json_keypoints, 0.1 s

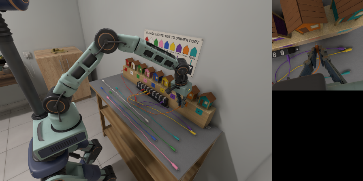R 645 -255 116, 33 1 -94, 5 -100 1, 11. Base. Camera 51 -600 598, 49 69 -53, 82 -57 2
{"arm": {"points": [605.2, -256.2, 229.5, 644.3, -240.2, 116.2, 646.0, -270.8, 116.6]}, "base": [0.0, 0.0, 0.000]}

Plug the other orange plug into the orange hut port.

{"arm": {"points": [607.4, -256.4, 230.5, 646.8, -245.7, 117.2, 647.9, -265.7, 117.5]}}
